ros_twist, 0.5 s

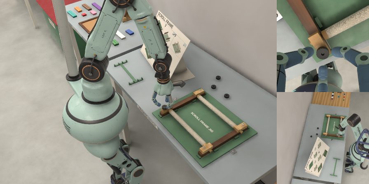R 239 -191 84, 0 0 -100, -86 -51 0, 37, tips 0 -27 146, 23 13 147, -23 13 146. Base. Camera -298 -1017 1047, 33 67 -66, 86 -51 -10

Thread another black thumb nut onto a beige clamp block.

twist: {linear: {x: 0.171, y: 0.022, z: 0.075}, angular: {x: 0.00, y: 0.00, z: 0.82}}
gripper: {position: 0.041}
thumb: {thumb_x: 0.000, thumb_y: 0.000, thumb_z: 0.000}
index: {index_x: 0.000, index_y: 0.000, index_z: 0.000}
middle: {middle_x: 0.000, middle_y: 0.000, middle_z: 0.000}
cmd_vel: {linear: {x: 0.000, y: 0.000}, angular: {z: 0.000}}
